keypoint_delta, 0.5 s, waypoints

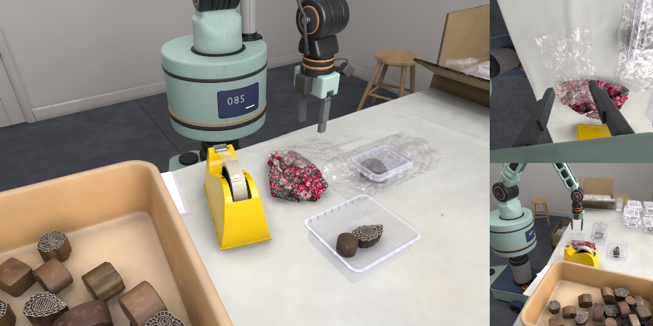R 145 389 717, 0 100 0, 56 0 -83, 53. Camera 473, -1 57 82, 100 1 0

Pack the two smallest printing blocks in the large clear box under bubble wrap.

R503572504486501517513501480
